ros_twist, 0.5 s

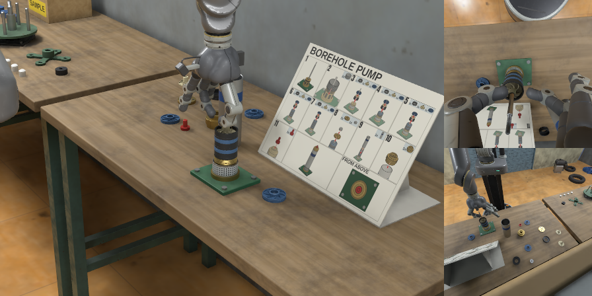R 593 -54 151, 0 0 -100, -12 99 0, 32, tips 0 -30 158, 30 106 171, 0 25 160, -30 106 171. Base. Camera -6 -1420 806, 37 82 -44, 92 -40 2

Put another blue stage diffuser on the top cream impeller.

twist: {linear: {x: -0.089, y: 0.186, z: 0.025}, angular: {x: 0.00, y: -0.02, z: 0.48}}
gripper: {position: 0.041}
thumb: {thumb_x: 0.000, thumb_y: 0.002, thumb_z: -0.002}
index: {index_x: 0.000, index_y: 0.020, index_z: -0.015}
middle: {middle_x: 0.000, middle_y: 0.000, middle_z: 0.000}
ring: {ring_x: 0.000, ring_y: 0.019, ring_z: -0.015}
cmd_vel: {linear: {x: 0.000, y: 0.000}, angular: {z: 0.000}}
